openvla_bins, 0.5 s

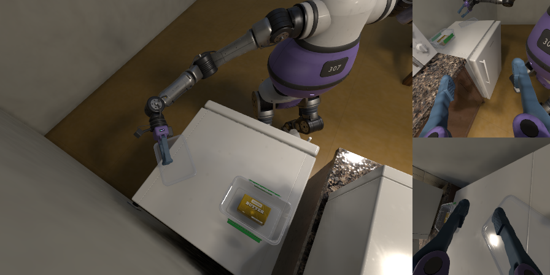R -147 84 723, 26 96 -14, -34 22 91, 42. L 740 -147 606, -89 21 41, 1 -88 47, 100. Camera 748, -9 -50 -86

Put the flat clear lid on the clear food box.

110 54 182 103 164 114 107 128 128 128 128 128 128 255
